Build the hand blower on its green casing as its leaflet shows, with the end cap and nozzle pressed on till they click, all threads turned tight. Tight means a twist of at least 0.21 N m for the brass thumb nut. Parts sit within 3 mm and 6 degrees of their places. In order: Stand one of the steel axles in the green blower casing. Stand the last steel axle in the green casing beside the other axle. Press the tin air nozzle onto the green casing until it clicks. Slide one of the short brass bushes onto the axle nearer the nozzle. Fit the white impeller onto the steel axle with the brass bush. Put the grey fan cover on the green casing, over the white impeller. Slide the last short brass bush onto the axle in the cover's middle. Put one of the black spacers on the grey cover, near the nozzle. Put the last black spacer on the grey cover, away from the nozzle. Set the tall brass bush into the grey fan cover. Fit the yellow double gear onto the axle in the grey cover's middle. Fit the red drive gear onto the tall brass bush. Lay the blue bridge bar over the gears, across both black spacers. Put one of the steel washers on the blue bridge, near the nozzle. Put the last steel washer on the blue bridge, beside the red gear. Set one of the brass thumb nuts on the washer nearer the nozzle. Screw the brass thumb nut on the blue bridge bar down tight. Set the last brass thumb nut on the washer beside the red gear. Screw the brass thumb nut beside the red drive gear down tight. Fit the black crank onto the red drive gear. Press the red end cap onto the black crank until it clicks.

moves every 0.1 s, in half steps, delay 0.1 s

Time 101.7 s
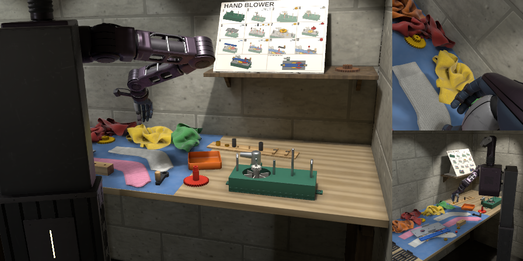C517 R438610625498600500499500600024t513521604i517558605m504558605r489558603l476560592e503542579

B486531553
B489525543
B492519533
B495513523
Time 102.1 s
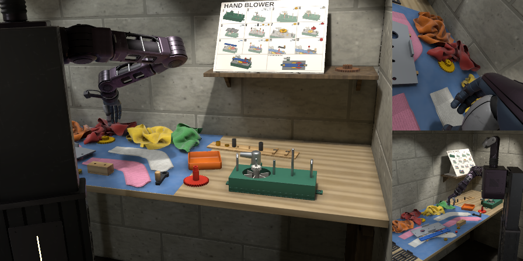C517 R410610623499600500484500599024t513521604i517558605m504558605r489558603l476560592e480542588

B497507512
hold
hold
hold
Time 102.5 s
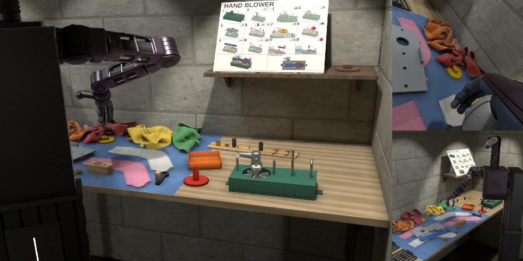C517 R405610623498600500481500598024t513521604i517558605m504558605r489558603l476560592e473542589

hold
R493500502
R484508515500506500500
R473516533500512500500
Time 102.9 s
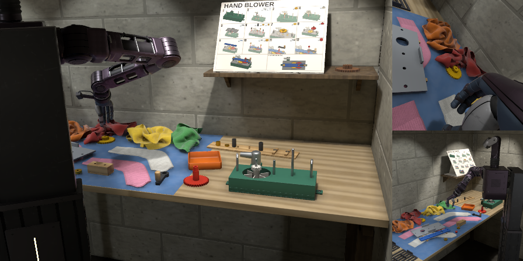C517 R405611623498600500482500598024t513521604i517558605m504558605r489558603l476560592e473542590

R466524554501518498500
R462530571501522498500
R458530581500524500500
R458530581500526500500e429522549
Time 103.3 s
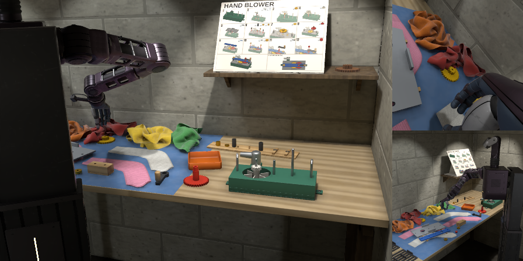C517 R398616636499600500496500600024t513521604i517558605m504558605r489558603l476560592e463547599

R455528577503526499500e422522546
R449528577503526499500e415526542
R441530570501528498500
R433534561501530498500
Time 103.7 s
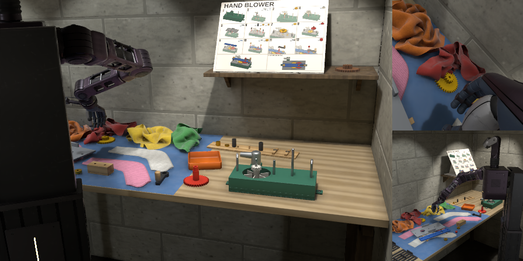C517 R388623654499600500516500599024t513521604i517558605m504558605r489558603l476560592e447553609

R424534545502530501500
R418536532502530501500
R420534516503528499500e383526505
R423532502501528498500e383512500
